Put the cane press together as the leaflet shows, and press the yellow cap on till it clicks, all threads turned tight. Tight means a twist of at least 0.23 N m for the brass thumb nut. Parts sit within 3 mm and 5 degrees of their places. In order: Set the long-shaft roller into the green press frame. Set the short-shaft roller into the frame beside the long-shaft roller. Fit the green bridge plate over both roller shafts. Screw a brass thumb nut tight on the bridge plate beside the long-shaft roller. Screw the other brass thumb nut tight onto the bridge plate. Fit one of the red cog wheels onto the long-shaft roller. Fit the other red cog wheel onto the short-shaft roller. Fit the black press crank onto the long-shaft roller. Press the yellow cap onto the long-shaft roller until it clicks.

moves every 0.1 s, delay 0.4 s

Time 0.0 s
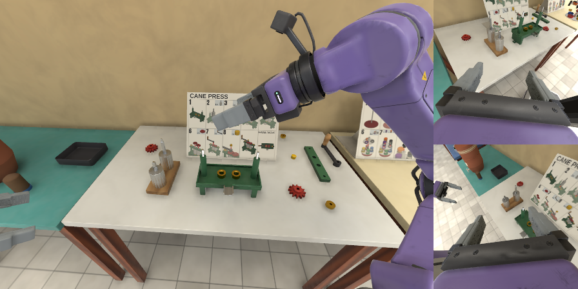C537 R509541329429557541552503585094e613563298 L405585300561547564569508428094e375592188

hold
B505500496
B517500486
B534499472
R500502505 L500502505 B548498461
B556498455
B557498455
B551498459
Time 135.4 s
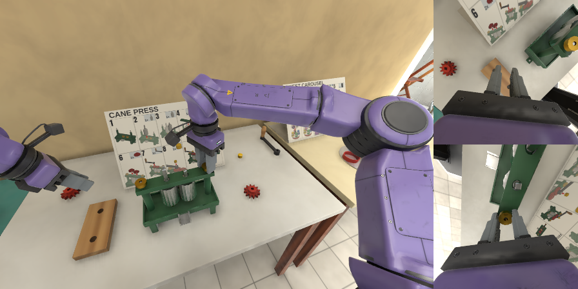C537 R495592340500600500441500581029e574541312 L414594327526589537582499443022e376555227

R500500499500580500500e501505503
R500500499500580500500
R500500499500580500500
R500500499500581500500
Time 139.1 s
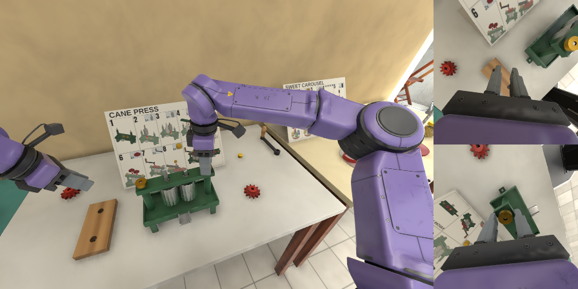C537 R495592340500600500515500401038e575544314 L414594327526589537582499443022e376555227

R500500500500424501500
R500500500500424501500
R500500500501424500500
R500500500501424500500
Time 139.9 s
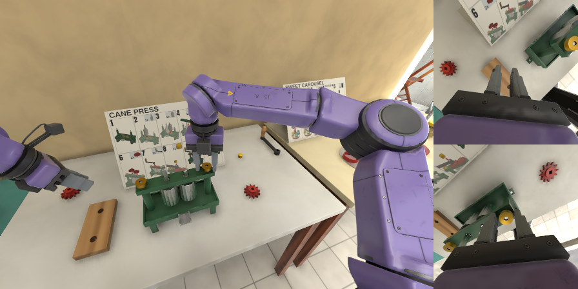C537 R495592340500600500599500515038e575543313 L414594327526589537582499443022e376555227

R500500500500424500500
R500500500500424500500
R500500500500424500500
R500500500500424500500
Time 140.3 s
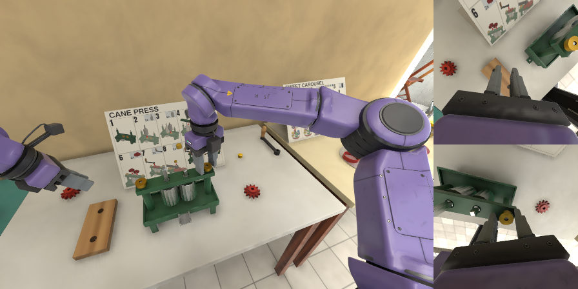C537 R495592340500600500559500581038e574542313 L414594327526589537582499443022e376555227

R500500499500424500500
R500500499500427500500
R500500499500446500500
R501500500500467500500
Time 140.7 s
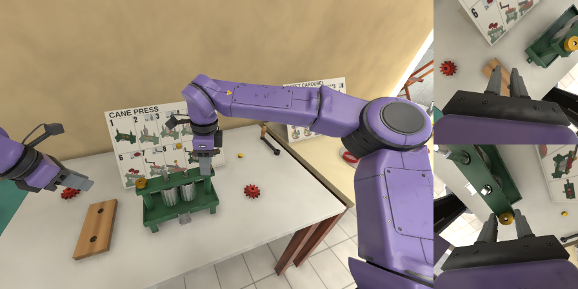C537 R495592340500600500485500599038e574541312 L414594327526589537582499443022e376555227

hold
R501500500500495500462
R500500500
hold
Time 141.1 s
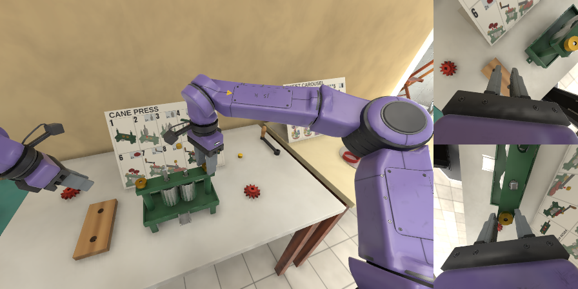C537 R495592340500600500428500570038e574541312 L414594327526589537582499443022e376555227

hold
R500500500500504500500
R500500500500521500500
R500500500500542500500
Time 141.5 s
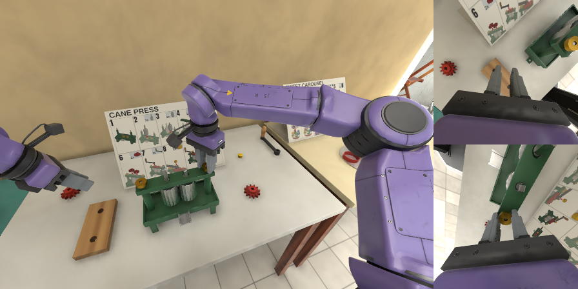C537 R495592340500600500420500560027e574541312 L414594327526589537582499443022e376555227

R500500500500560500500
R500500500500570500500
R500500500500573500500
R500500500500574500500
R500500499500574500500
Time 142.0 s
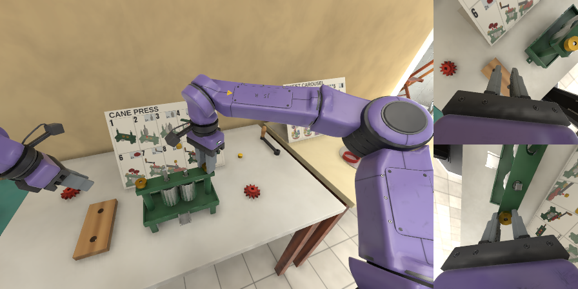C537 R495592340500600500430500571027e574541312 L414594327526589537582499443022e376555227

R500500499500574500500
R500500499500574500500
R500500499500574500500
R500500499500575500500
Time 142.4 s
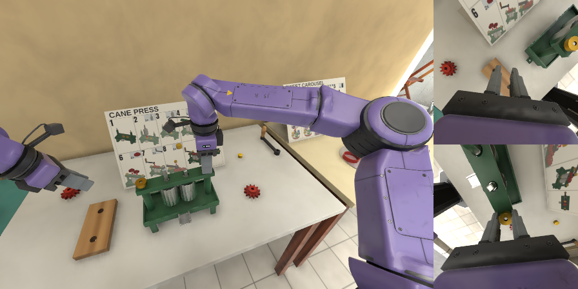C537 R495592340500600500495500600027e574541312 L414594327526589537582499443022e376555227

R500500499500575500500
R500500498500575500500e501505503
R500500498500574500500
R499500498500574500500
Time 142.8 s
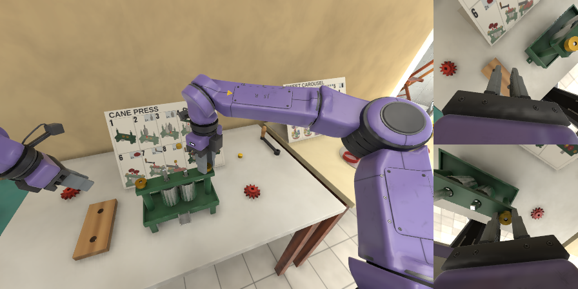C537 R495592341500600500572500569027e574542312 L414594327526589537582499443022e376555226

R499500498500574500500
R499500498500574500500
R499500498500574500500
R499500498500574500500
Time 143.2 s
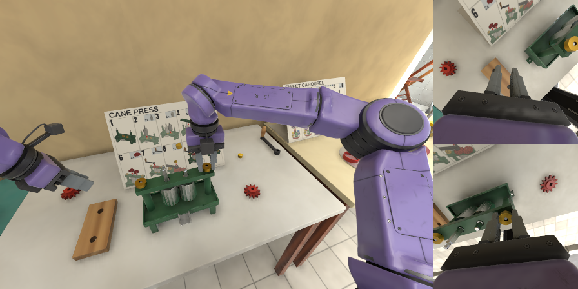C538 R495592341500600500600500499027e575543313 L414594327526589537582499443022e376555226

R499500498500573500500
R498500499500563500500
R498500499500550500500
R498500499500532501500
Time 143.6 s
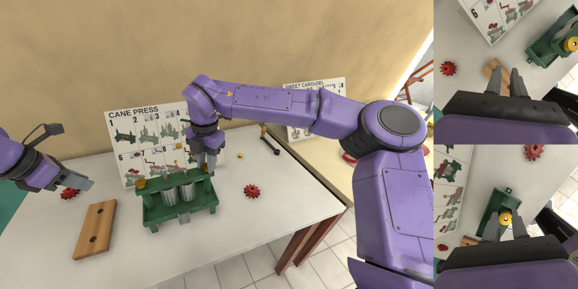C537 R495593341500600500571500430027e575544313 L414594327526589537582499443022e375555226

hold
hold
hold
hold
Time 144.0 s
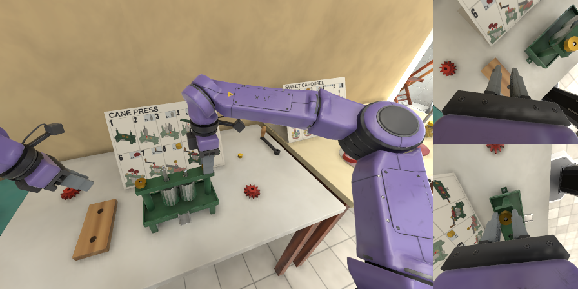C537 R495593341500600500515500401027e574544314 L414594327526589537582499443022e375555227

hold
R498500499500512501500
R498500499500524500500
R498500499500533500500
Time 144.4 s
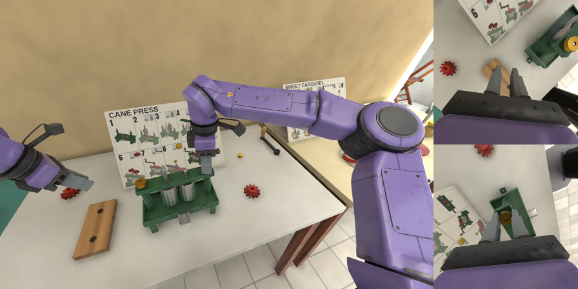C537 R495593341500600500505500400027e575544314 L414594327526589537582499443022e375555227

R498500499500533501500
R498500499500525501500
hold
hold
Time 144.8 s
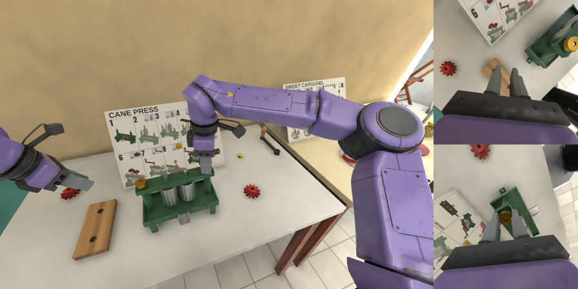C537 R495593340500600500492500400027e575544314 L414594327526589537582499443022e375555227

hold
hold
hold
R499500500500500500500
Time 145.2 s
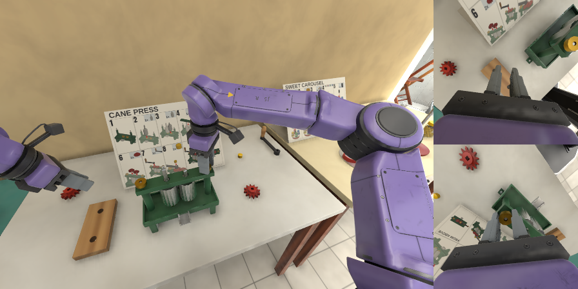C537 R495593340500600500466500406027e575545314 L414594327526589537582499443022e375555227

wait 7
R500500500500500500511
hold
hold
hold
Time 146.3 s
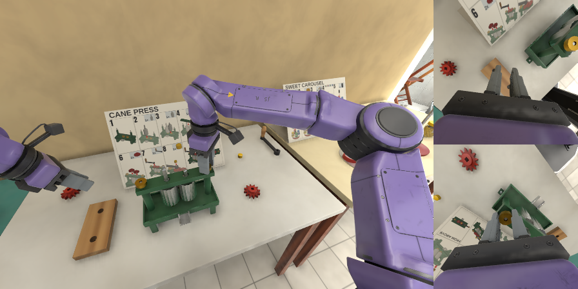C537 R496593340500600500465500406027e575545314 L414594327526589537582499443022e376555227

hold
R499500500500487500500
R499500499500468501500
R498500499500450501500
R499499499500439500500
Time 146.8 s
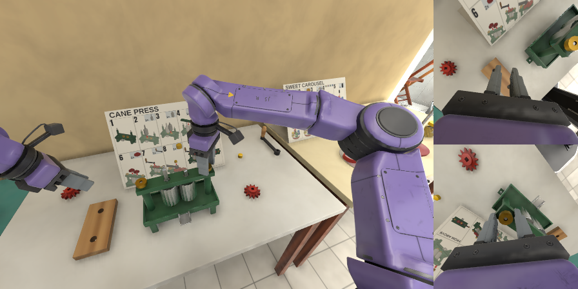C537 R496593340500600500465500406038e575545314 L414594327526589537582499443022e376555227

R500499500500435500500
R500499500500433500500
R500500500500445500500
R500500500500463500500
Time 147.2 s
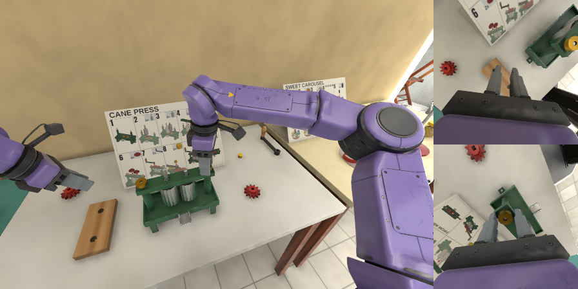C537 R495593340499600500495500400038e575545314 L414594327526589537582499443022e376555227

hold
R500500500500493500462
hold
hold
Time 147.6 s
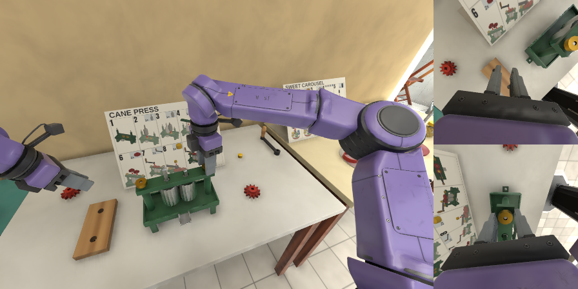C537 R495593340500600500560500420038e575544314 L414594327526589537582499443022e376555227

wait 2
R500500500500506500500
R500500500500516500500
R500500500500526500500
R500500500500531500500
R500500500500527500500
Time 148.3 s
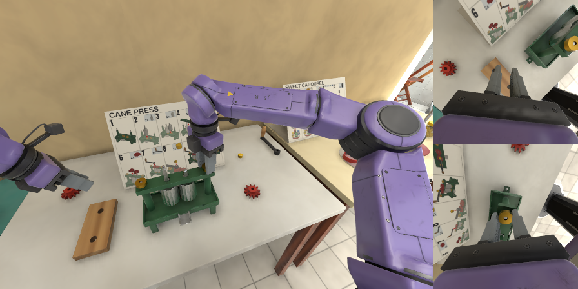C537 R495593340500600500564500424029e575544314 L414594327526589537582499443022e376555227

R500500500500518500500
hold
hold
hold
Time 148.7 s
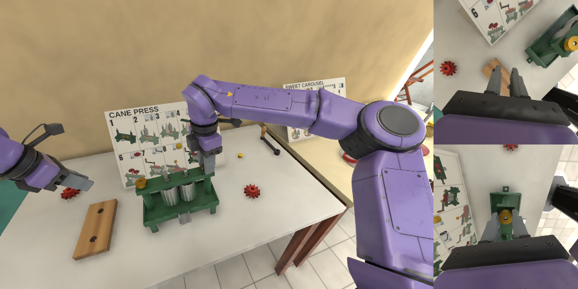C537 R495593340500600500544500410028e575544314 L414594327526589537582499443022e376555227

hold
R500500500500502500500
R500500500500508500500
R500500500500517500500
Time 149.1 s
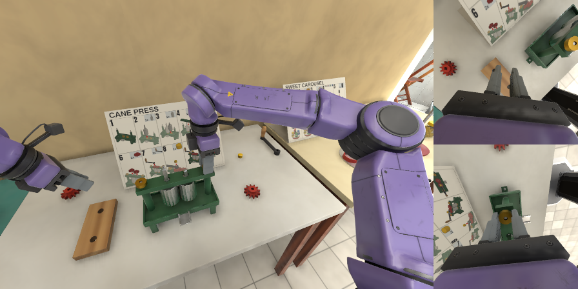C537 R495593340500600500534500406027e575544314 L414594327526589537582499443022e376555227

R500500500500525500500
R500500500500529500500
R501500500500523500500
R501500499500515500500
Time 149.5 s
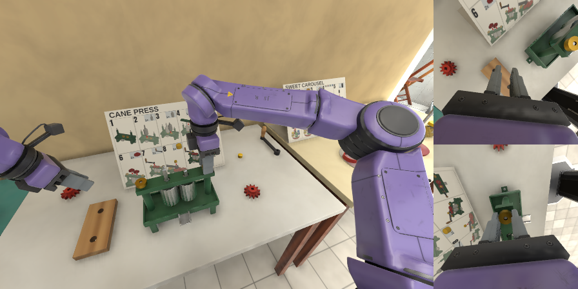C537 R495593340500600500529500404027e575544314 L414594327526589537582499443022e376555227

hold
hold
hold
hold
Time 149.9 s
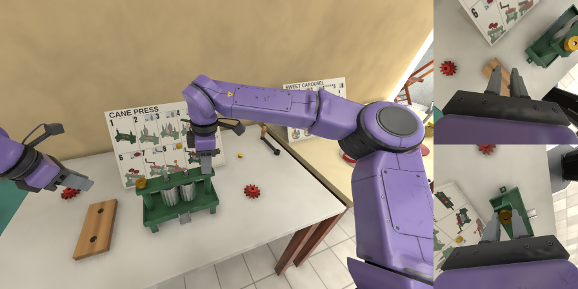C537 R495593340500600500507500400027e575544314 L414594327526589537582499443022e376555227

R500500499500502500514 L495502503500496500500
R501498499 L489505508501492500500
R501490500500500499500 L479511515501486499500
R503482503500496498500 L470517521502481499500
R512476509500490494500 L463520524502478499500
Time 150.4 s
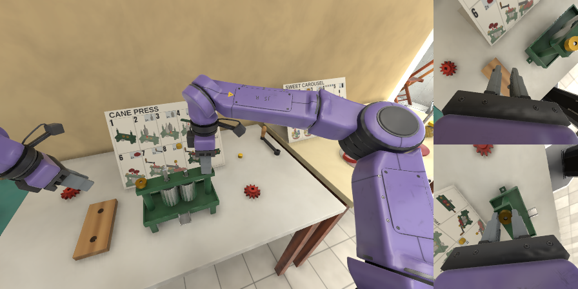C537 R495593340500600500504500400027e575544314 L414594327526589537582499443022e376555227

R522476516501484491500 L459520526502476499507
R534482521502480489500 L457517526503475500500
R541489523502478488500 L456514526503475500507
R546496522503477488500 L454512525503474500500
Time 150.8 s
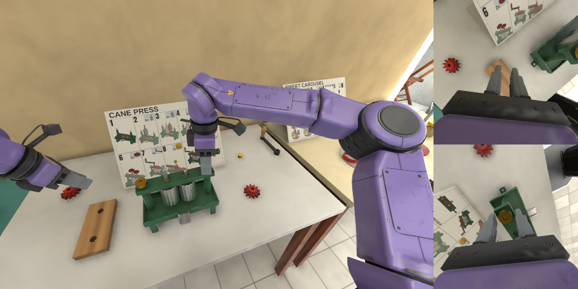C537 R496590341501600500505500400041e574542313 L408597332522588542589499455022e375556228

R548500520504476487500 L453509525503474500507
R548504517505476487500 L452508524503474500500
R549507514506476488500 L451507524503475501507
R549510511506476488500 L451507523503475501500
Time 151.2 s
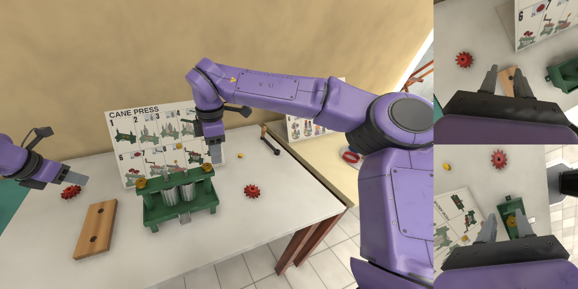C537 R505584347511599503524500403041e576538309 L395602339511587548598499479036e376557231

R549512508507476489500 L451508522503475501507
R548514505508477489500 L454513520503475501500
R546515502508477490500 L458520517503475501507
R540515500508479491500 L468525512502478501500
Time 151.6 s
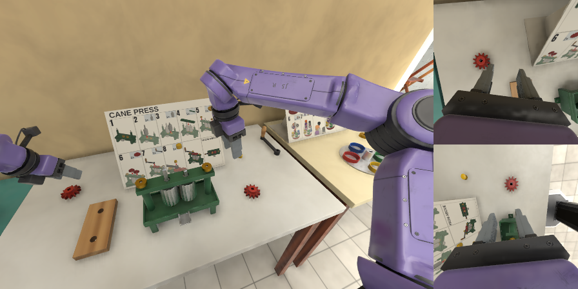C537 R519585352521597512547500412041e583536305 L381605347498586551600499505050e377558236

R534513499507482492500 L479527508502482501500
R526511498505487494500 L488525504501487501500
R518508498504491496500 L495523502
R510505498 L498519500
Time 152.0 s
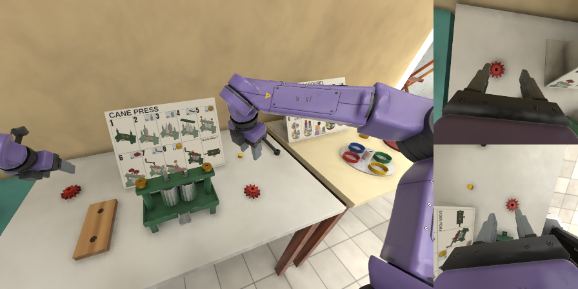C537 R534590353527593525567501426041e595539300 L367609353485585551595499530064e379559242

L499515500
L500511500
hold
hold
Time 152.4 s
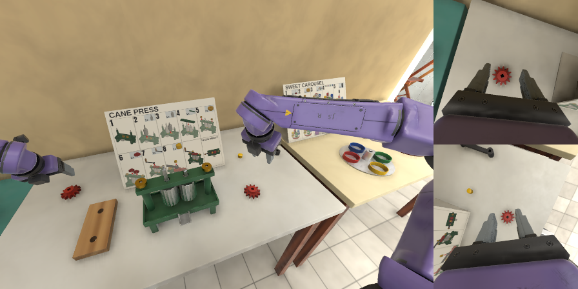C537 R542593353528590534577500436041e602542297 L363617354477584549590500543064e380561244

hold
hold
L500508499500500501491
L500516498500500501482
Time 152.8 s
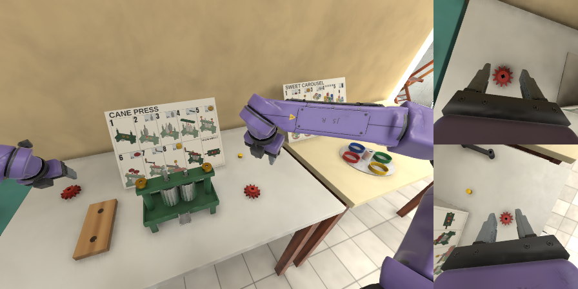C537 R543593353528589535578500437041e603542297 L363620354477584549590500543064e380561244

L500526498
L500531498
L500529499
L500523499
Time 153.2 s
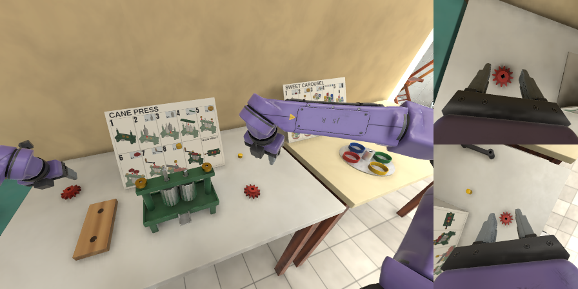C537 R542593353528589535578500437041e602542297 L363622354476584549590500543046e379562244

L500514500501501500500
hold
hold
L500500500500500500460
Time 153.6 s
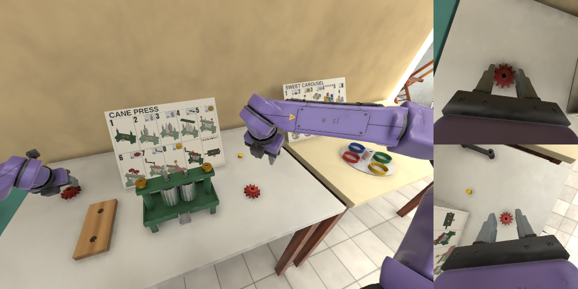C537 R542593353528589535578500437041e602542297 L363630354476584549590500543046e379565245

L500500500500500500460
L500499500500500500460
R500500500 L500501500500500500490
L500501500500500500490
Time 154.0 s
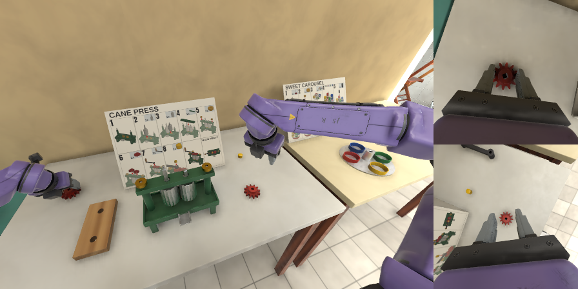C537 R542593353528589535578500437041e602542297 L363632354476583550590500543046e379566245

L500501500500500500490
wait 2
L501494500
L504486499
L515475497
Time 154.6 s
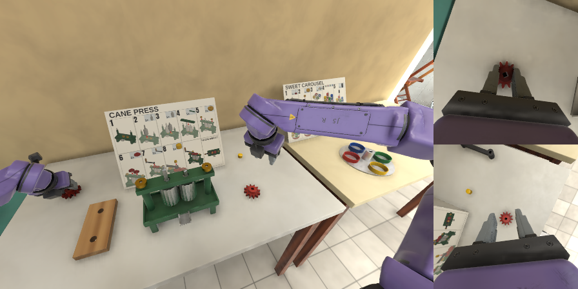C537 R543593353528589535578500437041e602542297 L363632354476583550590500543030e379566245

L528466494500500500500
L543458491500501500500
L553455489500502500500
L559453488500506500500
L563453487500510500500
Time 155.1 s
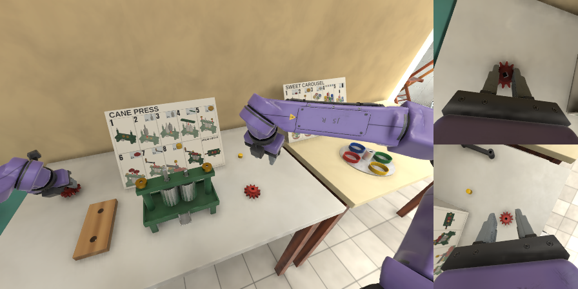C537 R543593353528589535578500437041e603542296 L367627353476583550590500543030e379563243

L565453487500513500500
L566454487500515500500
L567455487500516500500
L568455487500516500500
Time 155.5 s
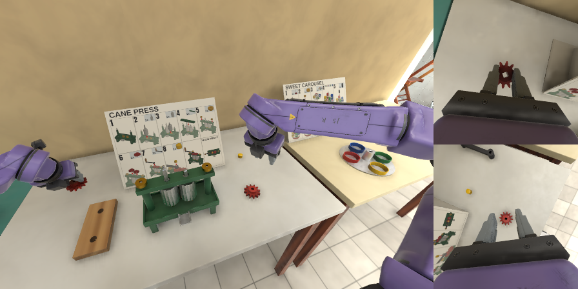C537 R543593353528589535578500437041e602542296 L383613350478583551592500539030e380556240

L568456487500516500500
L569457487500516500500
L569458486500517500500
L570458486500517500500
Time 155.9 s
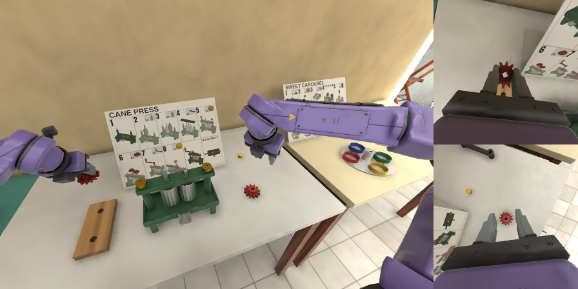C537 R543593353528589535578500437041e602542297 L402600346486583554597500524030e381550237

L570459486500517500500
L571460486500517500500
L572462486500516500500
L572464485500516500500
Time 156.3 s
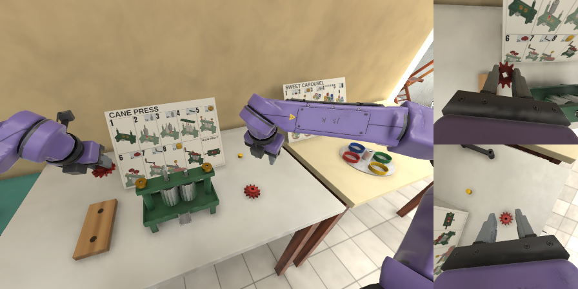C537 R543593353528589535578500437041e602542297 L422588342495583555600501508030e385544238

L573466485500514499500
L572470485500512499500
L564478487
L553489489
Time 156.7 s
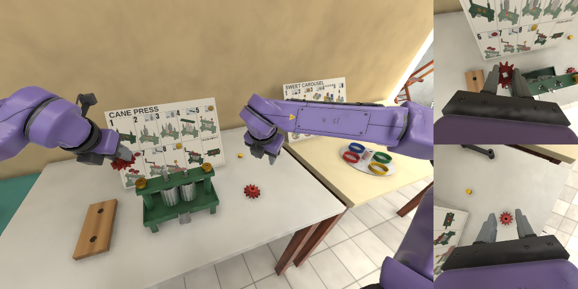C537 R543593353528589535578500437041e602542297 L443576338504583555600501491030e391538241

L535502493
L519511496
L507515498
L502514499
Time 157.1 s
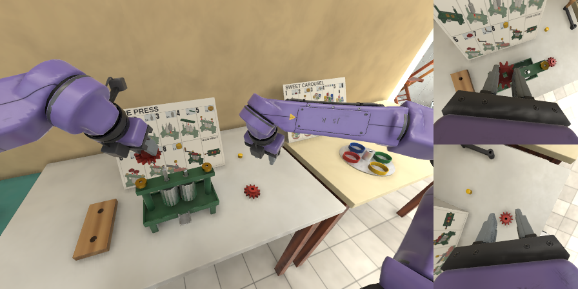C537 R542593353528589535578500437041e602542297 L463569334510583554598501481030e398532245

L500510499
L500506500
hold
hold
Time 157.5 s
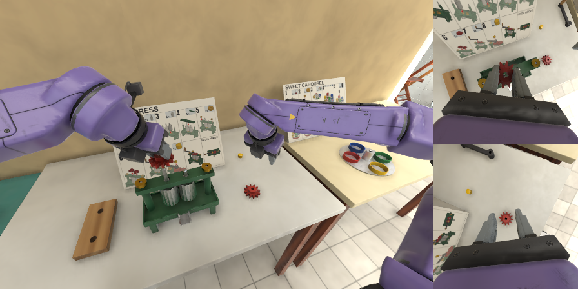C537 R543593353528589535578500437041e603542296 L468573333510583554598500481030e400532247

hold
L500500499
hold
hold
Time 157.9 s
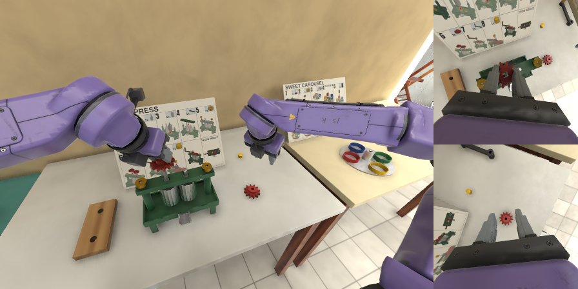C537 R543593353528589535578500437041e602542297 L468574333510583554598500481030e400533247

hold
L500501499
L499502498
L499505498
L499506498
L500507499
L500507499
L500507500
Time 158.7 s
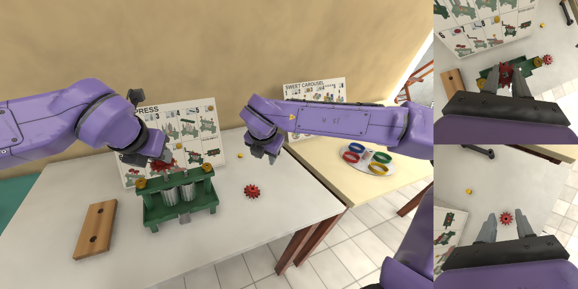C537 R543593353528589535578500437041e602542296 L468575332510583554598500481030e399533247

L500507499
L500507500
L500507500
L500507500
